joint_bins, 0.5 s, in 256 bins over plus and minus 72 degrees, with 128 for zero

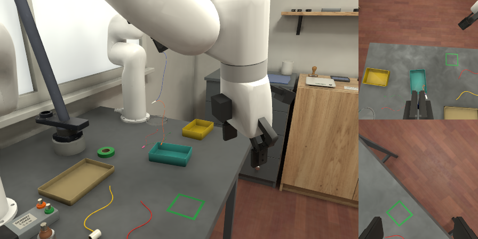R joints -12 16 32 109 1 50 -25, 578 -131 187, 6 19 -98, 69 -72 -10, 89. L joints 109 -10 -38 108 145 -73 -99, 311 69 354, 49 0 -87, 0 -100 0, 2. Camera 629 -611 427, -34 87 -37, 93 36 1

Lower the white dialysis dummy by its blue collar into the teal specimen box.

128 128 128 128 128 128 128 255 129 130 129 127 129 128 129 0
